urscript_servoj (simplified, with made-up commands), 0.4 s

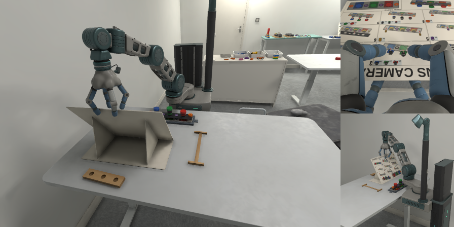R joints 15 6 34 41 1 101 -65, 654 -205 256, 7 -2 -100, 71 70 3, 67, tips 0 -41 157, 40 0 157, 0 45 158, -54 0 156. Torso joints 578. Base. Camera 1165 189 568, -82 -23 -52, -23 97 -7
servoj([0.2607, 0.0967, 0.5906, 0.7176, 0.0095, 1.7589, -1.1427])
rq_move(148)
set_thumb([0.000, -0.041, 0.157])
set_index([0.040, 0.000, 0.157])
set_middle([0.000, 0.045, 0.158])
set_ring([-0.054, 0.000, 0.156])
set_torso([0.578])
set_base([0.000, 0.000, 0.0000])

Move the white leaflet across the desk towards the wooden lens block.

servoj([0.2515, 0.1005, 0.6007, 0.7272, -0.0110, 1.7068, -1.1262])
rq_move(150)
set_thumb([0.000, -0.042, 0.157])
set_index([0.042, 0.000, 0.158])
set_middle([0.000, 0.043, 0.158])
set_ring([-0.043, 0.000, 0.157])
